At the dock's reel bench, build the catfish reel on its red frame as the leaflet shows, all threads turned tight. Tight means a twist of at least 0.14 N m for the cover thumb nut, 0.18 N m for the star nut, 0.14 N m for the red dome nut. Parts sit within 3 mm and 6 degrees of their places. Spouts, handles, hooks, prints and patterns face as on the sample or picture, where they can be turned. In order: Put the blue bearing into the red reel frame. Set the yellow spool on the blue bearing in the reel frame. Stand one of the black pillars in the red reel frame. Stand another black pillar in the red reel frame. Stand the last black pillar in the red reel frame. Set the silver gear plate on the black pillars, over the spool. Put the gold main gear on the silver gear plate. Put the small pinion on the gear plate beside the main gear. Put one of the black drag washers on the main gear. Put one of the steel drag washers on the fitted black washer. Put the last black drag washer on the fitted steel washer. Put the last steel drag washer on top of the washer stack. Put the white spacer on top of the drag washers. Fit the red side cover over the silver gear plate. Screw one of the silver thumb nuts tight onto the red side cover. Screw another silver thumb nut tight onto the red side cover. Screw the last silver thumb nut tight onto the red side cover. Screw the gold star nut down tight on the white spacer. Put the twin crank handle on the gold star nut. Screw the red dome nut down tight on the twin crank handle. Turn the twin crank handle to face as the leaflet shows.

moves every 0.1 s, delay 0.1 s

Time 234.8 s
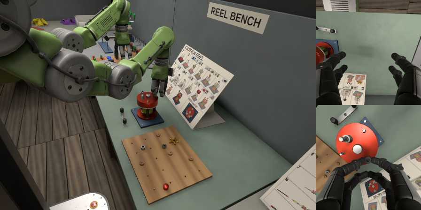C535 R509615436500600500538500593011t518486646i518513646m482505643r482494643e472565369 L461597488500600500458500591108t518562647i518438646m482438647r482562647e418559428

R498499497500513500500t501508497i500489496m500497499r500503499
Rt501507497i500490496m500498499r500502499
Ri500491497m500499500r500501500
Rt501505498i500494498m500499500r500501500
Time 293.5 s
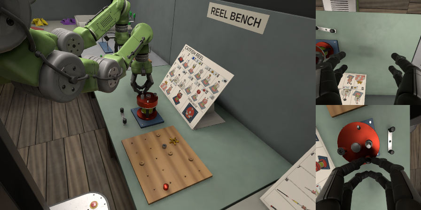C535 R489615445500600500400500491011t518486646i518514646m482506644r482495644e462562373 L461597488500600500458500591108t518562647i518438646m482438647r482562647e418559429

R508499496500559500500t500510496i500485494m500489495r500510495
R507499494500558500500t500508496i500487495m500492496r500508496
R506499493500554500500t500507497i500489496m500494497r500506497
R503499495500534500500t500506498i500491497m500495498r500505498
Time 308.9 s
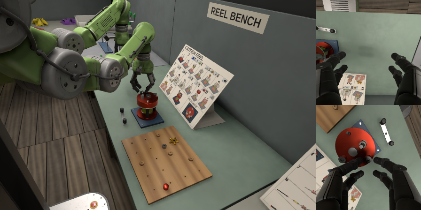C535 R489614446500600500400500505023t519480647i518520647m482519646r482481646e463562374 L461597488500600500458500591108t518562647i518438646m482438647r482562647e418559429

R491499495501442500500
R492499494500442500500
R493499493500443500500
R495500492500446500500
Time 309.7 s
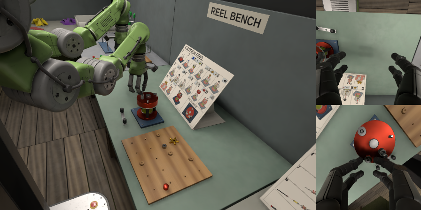C535 R485614442500600500466500406023t519480647i518520647m482519646r482481646e460563370 L461597488500600500458500591108t518562647i518438646m482438647r482562647e418559429

Rt500502499i500498500m500499500r500502500e501506502
R500502499t500505499i500495499m500495499r500505499
R499504499t500502500i500498500m500499500r500501500
R500502499t500504499i500495499m500495499r500504499
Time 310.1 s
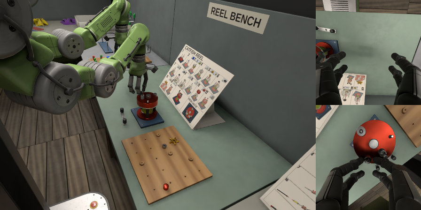C535 R485615442500600500465500406018t519483646i518517646m482517646r482483646e460565370 L461597488500600500458500591108t518562647i518438646m482438647r482562647e418560429

Rt500499501i500501501m500501501r500499501
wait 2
Rt500503500i500497500m500498500r500502500
Rt500506500i500494500m500495500r500505500
hold
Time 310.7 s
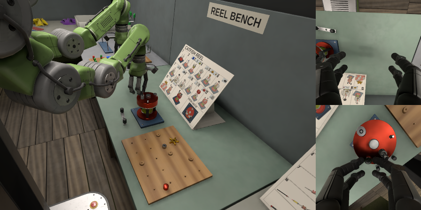C535 R485616442500600500465500406016t519484647i518516647m482516647r482484647e460565370 L461597488500600500458500591108t518562647i518438646m482438647r482562647e418560429

Rt500501499i500499499m500495500r500505500
Rm500495500r500506500
Rm500495500r500506500
Rm500495500r500506500
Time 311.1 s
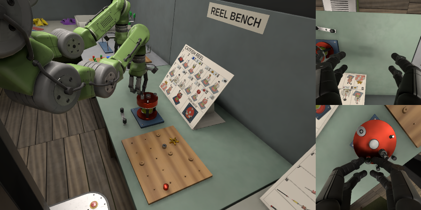C535 R485616442500600500465500406015t519484647i518516647m482510647r482490647e460565370 L461597488500600500458500591108t518562647i518438646m482438647r482562647e418560429

Rm500499499r500501499
Rt500511496i500484494m500486493r500514493
Rt500521490i500470485m500473483r500527483
Rt500528485i500462477m500465475r500535475
hold
R499498499500502500500
R499498500500505500500
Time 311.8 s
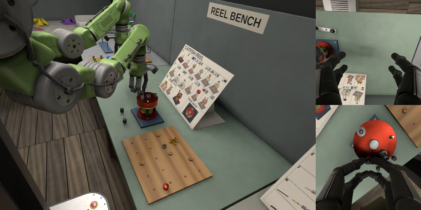C535 R485616442500600500465500406011t519487646i518514646m482505645r482495645e460565370 L461597488500600500458500591108t518562647i518438646m482438647r482562647e418560429

R499499500500511500500
R500498501501517499500
R501499501500519499500
R501499501500520500500
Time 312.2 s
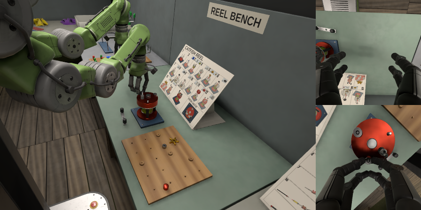C535 R485616443500600500451500413010t519487646i518514646m482505645r482495645e460565370 L461597488500600500458500591108t518562647i518438646m482438647r482562647e418560429

R501498501500520500500
R501498501500520500500
R501499501500520500500
R501498501500520500500
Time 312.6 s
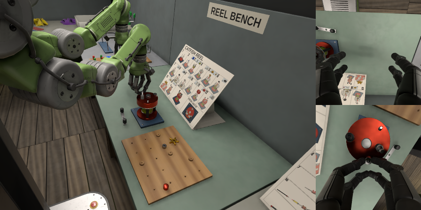C535 R486616444500600500428500431010t518487646i518514646m482505645r482495645e461565372 L461597488500600500458500591108t518562647i518438646m482438647r482562647e418560429

R502498500500520500500
R502498500501519500500
R501498500501512499500
hold
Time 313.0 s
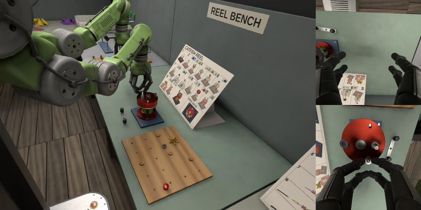C535 R487616445500600500411500454011t517487646i518514646m482505645r482495645e462565372 L461597488500600500458500591108t518562647i518438646m482438647r482562647e418560429

R499499499500501500500
hold
Rt501521490i499471485m500474484r500527484
R500499498500500500500t500507497i500489496m500490495r500510495
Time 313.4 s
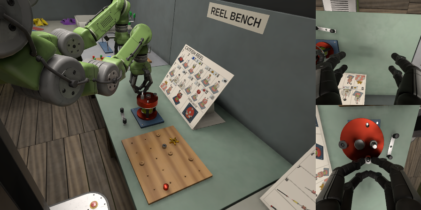C535 R487616445500600500410500457010t517487646i518514646m482505645r482495645e462565372 L461597488500600500458500591108t518562647i518438646m482438647r482562647e418560429

R500498497500499500500t500499500i500501500m500501500r500499500
R500499497500497500500t500498500i500501500m500501500r500499500
R499499497500493500500t500498500i500501500m500501500r500499500
R497499496500477500500t500498500i500501500m500501500r500499500
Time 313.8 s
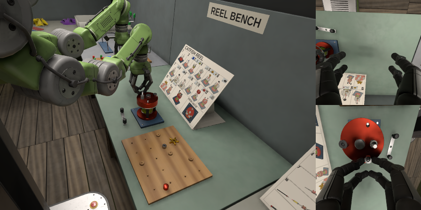C535 R487616445500600500410500456015t517485646i518516647m482507645r482493646e462565372 L461597488500600500458500591108t518562647i518438646m482438647r482562647e418560429

R494500494500460499500t500495500i500504500m500506500r500494500
R494500493500452499500t501496500i500505500m500510501r500490501
R495499493500454500500t501499500r500490501
R497499495500471500500i500502500m500507501
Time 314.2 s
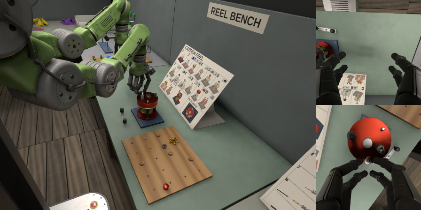C535 R486616443500600500443500418022t517480646i518519647m482512646r482489646e460565371 L461597488500600500458500591108t518562647i518438646m482438647r482562647e418560429

Ri500499500r500496500
Ri500498500
R499499498500500500500
R499499498
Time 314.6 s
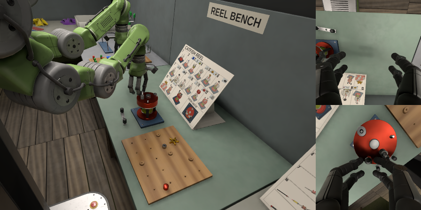C535 R485616442500600500465500406023t518481646i518520647m482518647r482482647e460565370 L461597488500600500458500591108t518562647i518438646m482438647r482562647e418560429

hold
hold
Rt500504500i500496500m500496500r500504500
R500499499500501500500t500505500i500495500m500495500r500505500
Rt500505500i500495500m500495500
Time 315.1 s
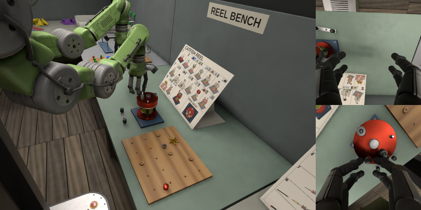C535 R485616442500600500465500406018t518483647i518518647m482517647r482483647e460565370 L461597488500600500458500591108t518562647i518438646m482438647r482562647e418560429

R499499499500500500500t501500500i500495500m500495500r500505500
Rt500499500i500499500m500495500r500505500
Rm500495500r500505500
Ri500500499m500495500r500505500
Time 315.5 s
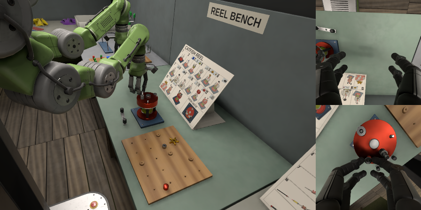C535 R485616442500600500465500406016t519484647i518515647m482511647r482488647e460565370 L461597488500600500458500591108t518562647i518438646m482438647r482562647e418560429

Rm500495500r500505500
Rm500495500r500505500
Rt500506498i500492497m500493497r500507497
Rt500516493i500477490m500479488r500520488
Rt500525487i500465480m500467477r500532477
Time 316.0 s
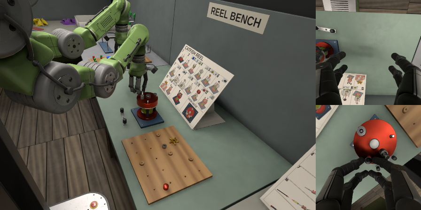C535 R485616442500600500465500406013t518485646i518515646m482506647r482494646e460565370 L461597488500600500458500591108t518562647i518438646m482438647r482562647e418560429

R500499499500502500500t500527485i500462477m500465474r500534475
R500499499500505500500r500534476
R500499500500511500500m500466475
R501498501500517500500
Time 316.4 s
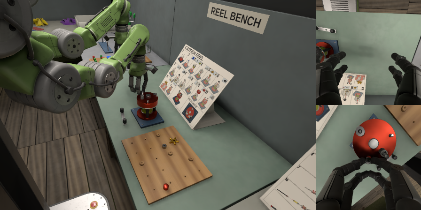C535 R485616443500600500460500408010t518487646i518513646m482505645r482495645e460565370 L461597488500600500458500591108t518562647i518438646m482438647r482562647e418560429

R501498501501520500500
R501499501501520500500
R502499501500520500500
R503499500500520499500
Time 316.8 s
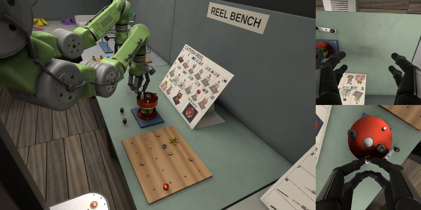C535 R485616444500600500436500423010t517487646i518513646m482505645r482495645e461565371 L461597488500600500458500591108t518562647i518438646m482438647r482562647e418560429

R503499500500520499500
R504498499500520500500
R505499498500520500500
R505499497500519499500
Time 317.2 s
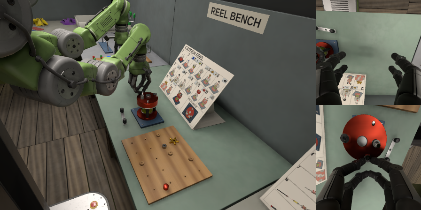C535 R486616445499600500417500445008t517487646i518511645m482505645r482495645e461565372 L461597488500600500458500591108t518562647i518438646m482438647r482562647e418560429

R504499496500512499500
hold
Ri499466478
Ri499466478
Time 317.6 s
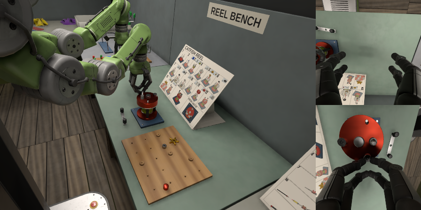C535 R486616446500600501410500457007t516488645i518511645m482505645r482495645e461565373 L461597488500600500458500591108t518562647i518438646m482438647r482562647e418560428

R500499497500500500500t503525486i499466478
Ri498466478
Ri498467478
hold
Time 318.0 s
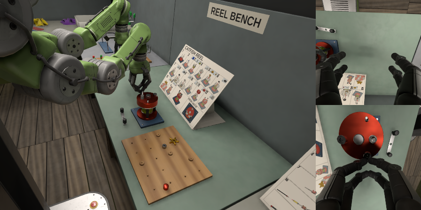C535 R485615447499600502410500457000t518496642i518506643m482505645r482495645e461564373 L461597488500600500458500591108t518562647i518438646m482438647r482562647e418560428

Rt501515490i500472481
hold
R504502491t501512493i500477485m500471480r500528481
R506502490t501500499i500492495m500489492r500510492
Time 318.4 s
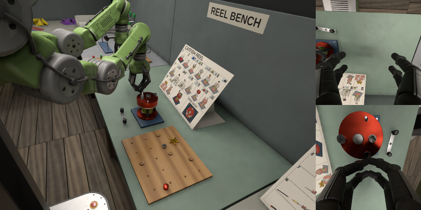C535 R485615447499600502410500457000t517496642i518506643m482505645r482495645e461564373 L461597488500600500458500591108t518562647i518438646m482438647r482562647e418560428

R506502490498500499500t501488503i500510502m500510500r500490500
R506502490t501484505i500515504m500517502r500484502
Rt501482505i500518504r500485503
R503503493499497500500t502485504i500514503m500510502
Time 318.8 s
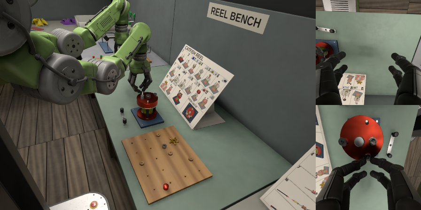C535 R487615446500600500410500457015t517484645i518515646m482515646r482485645e462564373 L461597488500600500458500591108t518562647i518438646m482438647r482562647e418560428

R499500496500484500500t501495501i500505501r500497501
R494499497500465500500t501502500i500499500
R492500495500453499500i500497500m500499500
R493500493500450499500t500504500i500496500
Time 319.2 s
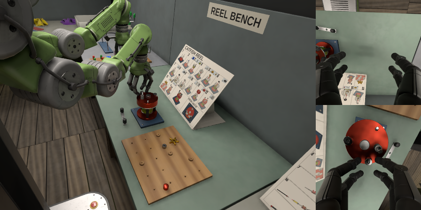C535 R486616444500600500430500429029t519477647i518523647m482521647r482479647e461565372 L462597488500600500458500591108t518562647i518438646m482438647r482562647e418560429

R496499493500463500500t500502500i500497500r500501500
R499499495500483501500
Rt500501500m500499500r500501500
hold
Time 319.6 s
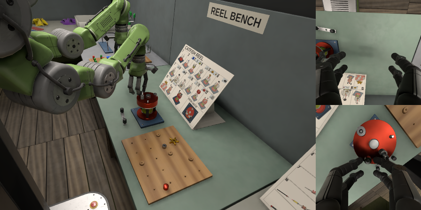C535 R485616442500600500466500406023t519480647i518519647m482520647r482480647e460565370 L461597488500600500458500591108t518562647i518438646m482438647r482562647e418560429

hold
hold
hold
R499499499
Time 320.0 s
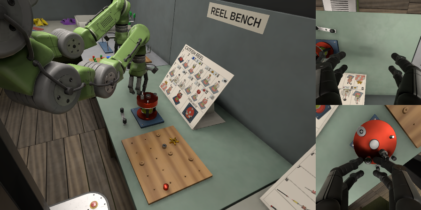C535 R485616442500600500466500406022t519481647i518519647m482519647r482481647e460565370 L461597488500600500458500591108t518562647i518438646m482438647r482562647e418560429

R499499499
hold
hold
hold
Rt500505500i500495500m500495500r500505500
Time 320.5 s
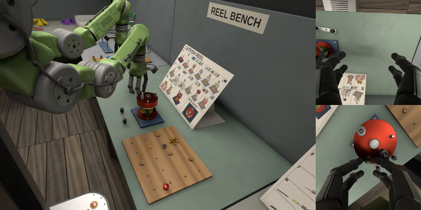C535 R485616442500600500466500406022t519481647i518519647m482519647r482481647e460565370 L461597488500600500458500591108t518562647i518438646m482438647r482562647e418560429

R499499499500501500500t500506500i500494500r500506500
Rt500506500i500494500m500495500
Rt500501500i500497500m500494500r500506500
R500499498500499500500i500499499m500495500r500506500
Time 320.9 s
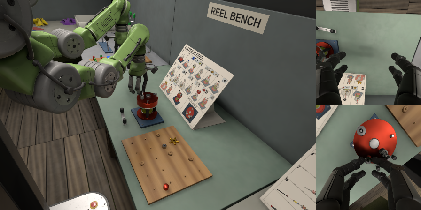C535 R485616442500600500465500406014t519485647i518516647m482515647r482485647e460565370 L461597488500600500458500591108t518562647i518438646m482438647r482562647e418560429

Rm500494500r500506500
Rm500494500r500506500
Rm500494499r500506499
Rt500508497i500491497m500493496r500508496
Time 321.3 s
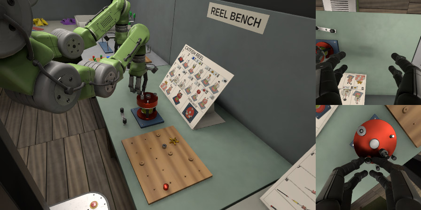C535 R485616442500600500466499406015t519484647i518516647m482508647r482492647e460565370 L461597488500600500458500591108t518562647i518438646m482438647r482562647e418560429

Rt500518492i500476489m500479488r500521488
R499499498501501499500t500527486i500464479m500468478r500533477
Rt500528484i500462476m500466475r500534475
R499499499500502500500i500462476r500534475
R500499499500505500500m500466476r500534476
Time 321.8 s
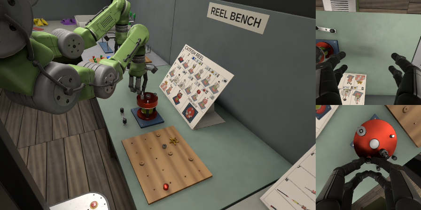C535 R485616442500600500465501406011t519487647i518514646m482505645r482496645e460565370 L461597488500600500458500591108t518562647i518438646m482438647r482562647e418560429

R500499500500511500500
R500499501500517500500
R501499501500520500500
R501499501500520500500
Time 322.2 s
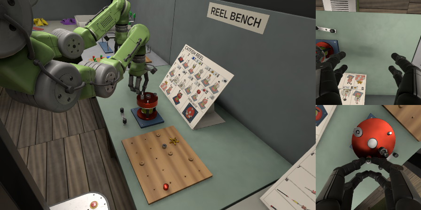C535 R485616443500600500451500413011t518487646i518514646m482505645r482496645e460565370 L461597488500600500458500591108t518562647i518438646m482438647r482562647e418560429

R502499500500520500500
R503499499500520500500
R503499499500520500500
R503499499500521499500
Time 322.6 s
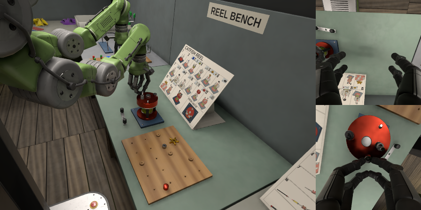C535 R485616445500600500428500430010t517487646i518513646m482505645r482496645e461565372 L461597488500600500458500591108t518562647i518438646m482438647r482562647e418560429

R503499499500521499500
R502499499500519500500
R502499498500512500500
hold
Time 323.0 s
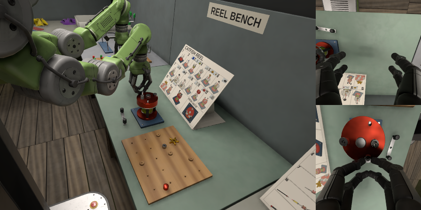C535 R486616446500600500411500454009t517487646i518512646m482505645r482496645e461565373 L461597488500600500458500591108t518562647i518438646m482438647r482562647e418560429

hold
R500499497i499464477
R500499497500500500500
Ri499464477
